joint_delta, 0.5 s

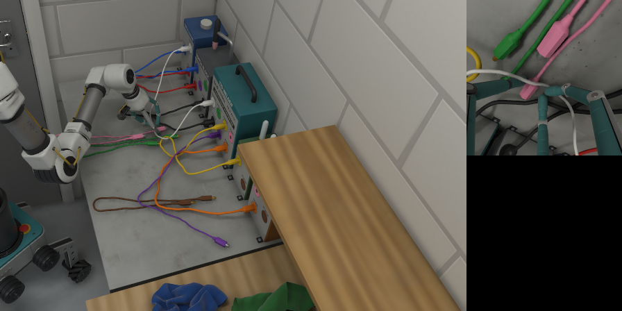R joints 7 22 -22 104 4 -87 -37, 550 -308 15, 36 -19 -91, 47 88 0, 24, tips 0 -37 200, 4 5 198, -11 3 201. Torso joints 482. Base. Camera -438 -1157 1372, 59 30 -75, 58 -81 13

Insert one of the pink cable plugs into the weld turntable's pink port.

R500500499497499501500499t500504499i503499501m499500500 B500500500
